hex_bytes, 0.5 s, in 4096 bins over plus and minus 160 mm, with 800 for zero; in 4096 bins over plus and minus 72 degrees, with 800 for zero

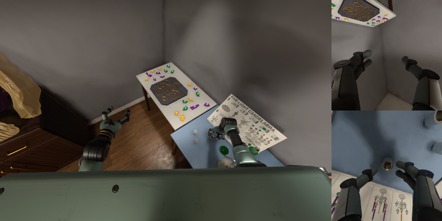R 388 855 301, 0 100 0, -85 0 53, 40, tips 0 -29 146, 12 28 147, -12 28 146. L -252 507 324, 6 25 97, -98 -17 10, 68, tips 0 43 146, 12 -41 147, -12 -42 147. Base. Camera 1683, 0 84 54, 100 0 0

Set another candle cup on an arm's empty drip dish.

7FB803961801807802AE2800800800800800800800800800800800800800800800764800800800800800800800800800800800800
